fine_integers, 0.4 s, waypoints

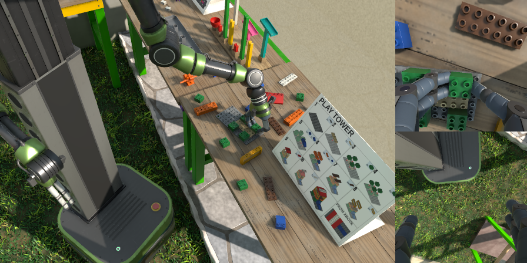R 72 -222 846, 0 0 -100, 100 0 0, 126, tips 0 -75 146, 12 74 147, -12 74 147. L 456 473 785, -2 1 -100, 96 -26 -2, 25, tips 0 20 143, 12 -22 145, -12 -22 145. Base. Camera 823 -417 1942, -37 50 -79, 80 60 0
7209,-22158,84595,-22196,-22206,-1,12610,0,-7486,14559,1151,7368,14672,-1152,7368,14672,45638,47273,78502,-24819,-18939,93,2482,0,2024,14256,1152,-2163,14524,-1151,-2175,14508,0,0,0

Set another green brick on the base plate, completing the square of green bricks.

7212,-22157,84612,-22195,-22208,-15,12610,0,-7483,14560,1152,7361,14675,-1151,7361,14675,45526,47169,78473,-24798,-18959,107,1233,0,2044,14269,1151,-2164,14531,-1151,-2169,14515,-1,6,4
